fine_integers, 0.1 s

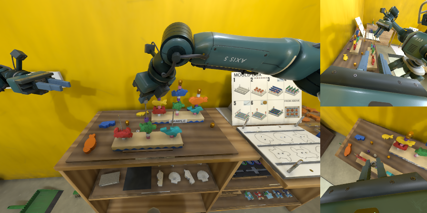R 459 32 240, 47 39 -79, 65 -76 1, 17. L 509 332 273, -10 -98 -15, -99 10 -1, 27. Base. Camera 119 -5 410, 86 -4 -52, -5 -100 0
45870,3192,23963,-26101,-9641,-9046,1713,50860,33211,27297,12342,-13799,10676,2704,0,0,0

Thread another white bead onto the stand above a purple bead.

45870,3191,23262,-26099,-9645,-9044,1415,50858,33210,27298,12342,-13800,10676,2704,-2,4,0
